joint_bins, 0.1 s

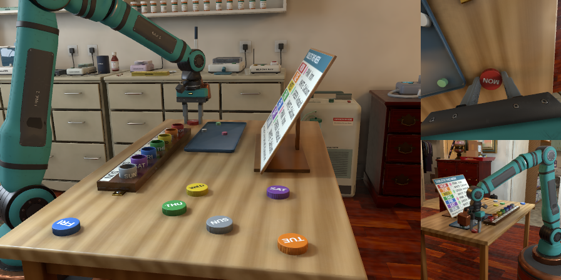R joints -37 8 111 0 61 -33, 564 383 774, 0 0 -100, -94 34 0, 45. Camera 489 -1068 1091, 9 96 -26, 99 -10 -3

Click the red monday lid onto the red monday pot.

128 126 126 128 132 128 82
